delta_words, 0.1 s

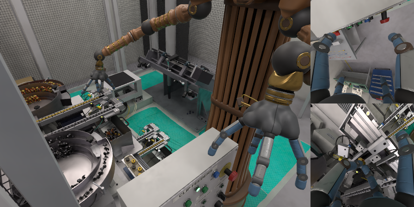R -489 829 1355, -18 97 -14, 60 0 -80, 1, tips 0 -11 178, 127 0 171, 1 10 178, -134 0 168. L 241 458 336, -23 92 -33, 40 40 83, 195, tips 0 110 179, 110 0 179, 0 -110 179, -110 0 179. Base. Camera 1220, -3 58 81, 100 5 0

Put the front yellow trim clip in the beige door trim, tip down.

R right 10 up 16 near 7 tipaway 0 close 1t500502499i500500501m499496498r498500498 L right 0i500500500 B500500500
